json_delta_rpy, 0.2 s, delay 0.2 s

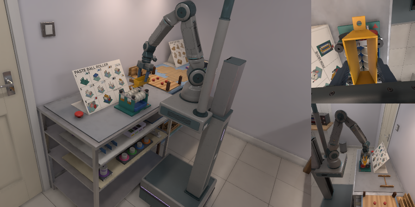R 417 87 221, 1 20 -98, -100 4 0, 55. Base. Camera -427 1211 804, 47 -74 -48, -80 -58 12

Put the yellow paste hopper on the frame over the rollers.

{"arm": {"position": {"x": 2.0, "y": 14.3, "z": -13.9}, "rotation": {"roll": 0.1, "pitch": 0.0, "yaw": 0.4}, "grip": 0.45}}
